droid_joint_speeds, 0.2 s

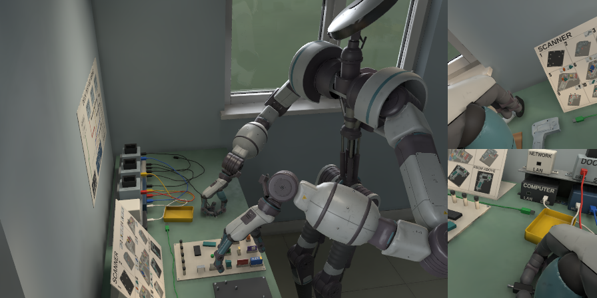R joints -18 51 -16 114 17 -32 66, 403 -310 719, 7 41 -91, 97 -25 -3, 1, tips 25 42 133, 27 71 136, 9 54 93. L joints 42 57 -38 123 41 -81 48, 604 273 1052, 0 0 -100, -100 0 0, 119, tips 21 14 152, 30 -130 154, 6 -130 154. Torso joints 569. Base. Camera 1069 1058 1911, -40 -78 -49, -89 46 1

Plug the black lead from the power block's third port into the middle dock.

[-0.03, 0.04, 0.05, 0.10, 0.02, -0.07, 0.02, 1.00, 0.003, 0.052, -0.026, 0.008, -0.048, -0.027, 0.000, -0.005, -0.015, -0.01, 0.01, 0.00, 0.01, 0.00, 0.01, 0.00, 0.00, 0.000, 0.000, 0.000, 0.000, 0.000, 0.000, 0.000, 0.000, 0.000, 0.000, 0.000, 0.000, 0.00]
